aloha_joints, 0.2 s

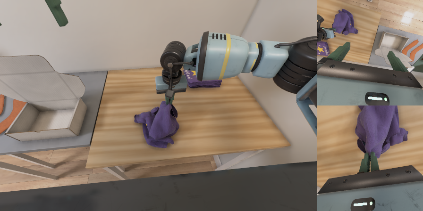R joints 115 23 -100 91 -88 81 -112, 510 -83 137, 0 0 -100, 0 100 0, 5. L joints 145 37 -83 90 -62 115 -120, 444 207 473, 0 0 -100, 0 100 0, 110. Torso joints 445. Base. Head -5 52. Camera 166 -7 551, 61 -5 -79, -9 -100 0
[2.526, 0.653, -1.450, 1.566, -1.079, 2.012, -2.086, 1.00, 2.005, 0.398, -1.743, 1.597, -1.529, 1.415, -1.955, 0.05, 0.445, 0.000, 0.000, 0.000, -0.088, 0.907]

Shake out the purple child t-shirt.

[2.526, 0.653, -1.450, 1.567, -1.079, 2.011, -2.086, 1.00, 2.069, 0.391, -1.726, 1.595, -1.463, 1.467, -1.957, 0.06, 0.445, 0.000, 0.000, 0.000, -0.088, 0.907]
